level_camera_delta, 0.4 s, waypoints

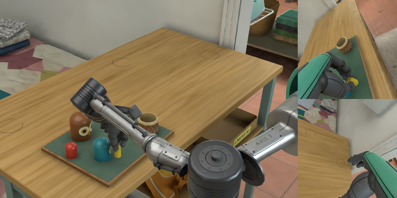R 313 398 1335, 0 100 0, -44 0 90, 96, tips 15 -12 123, 21 106 124, 4 106 125, -13 107 122, -28 104 102. L -63 676 897, 0 100 0, -39 0 -92, 8, tips 15 -35 124, 24 -58 126, 7 -59 125, -10 -40 64, -21 -39 58. Camera 753, 1 52 86, 100 -3 0

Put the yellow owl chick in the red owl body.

R500500500 L481447569501484500492t501489497i499504498m499506498r500500496l501499497
